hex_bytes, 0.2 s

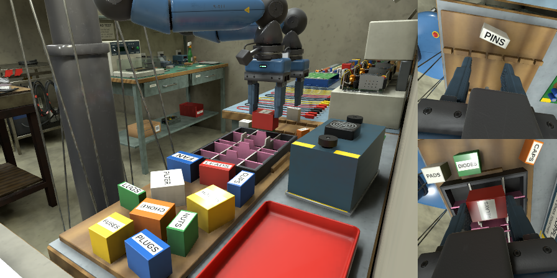R 133 178 690, 0 100 0, 83 0 -56, 54. L 239 198 881, 1 100 0, 80 -1 -60, 46. Base. Camera 281, -1 34 94, 100 3 0

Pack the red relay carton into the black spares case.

7F580A871800800800726800800800800800800821800800800
